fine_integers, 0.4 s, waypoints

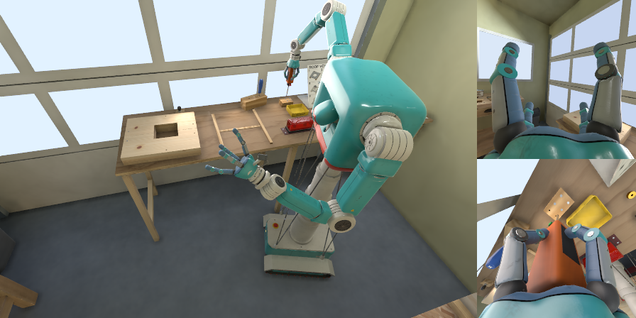R 158 -717 224, 3 -2 -100, -25 97 -3, 35, tips 0 -24 121, 25 0 121, 0 25 121, -23 0 121. L 514 279 419, 83 -24 51, -55 -52 65, 126, tips 0 73 123, 73 0 123, 0 -73 123, -73 0 123. Base. Camera 443 813 910, 2 -71 -70, -100 -6 3
15811,-71651,22445,-4004,30913,-356,3483,0,-2363,12144,2514,0,12149,0,2459,12113,-2312,0,12115,51444,27932,41940,11609,3445,18003,12610,0,7272,12312,7279,0,12309,0,-7280,12308,-7280,0,12308,0,0,0

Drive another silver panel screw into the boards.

15370,-71446,20482,-3910,30994,-267,1996,0,644,10143,-1680,0,8851,0,-1733,8817,1753,0,8942,51475,27927,41920,11615,3445,18000,12610,0,7274,12311,7282,0,12307,0,-7282,12307,-7282,0,12307,-4,-1,3
